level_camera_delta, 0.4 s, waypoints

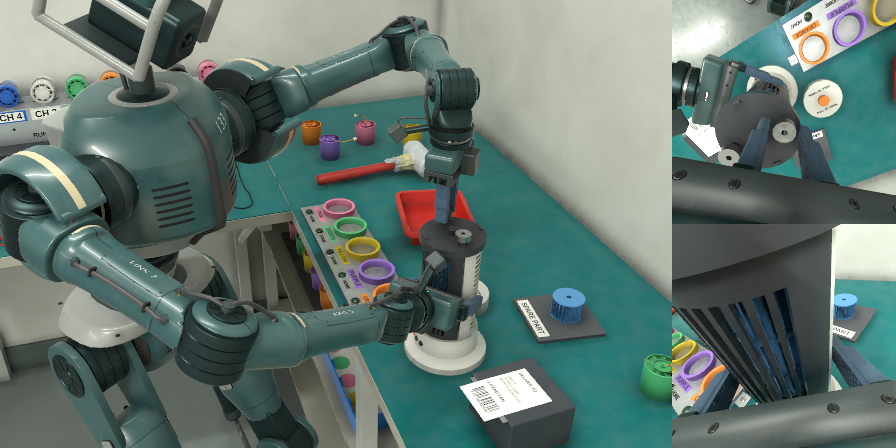R 176 747 1009, 53 35 77, 82 0 -57, 94. L 168 605 1046, 0 100 1, 42 -1 91, 32. Base. Camera 871, -1 52 86, 100 2 0

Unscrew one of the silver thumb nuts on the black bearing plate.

R500500500500500500497 L500500500500577501489 B500500500
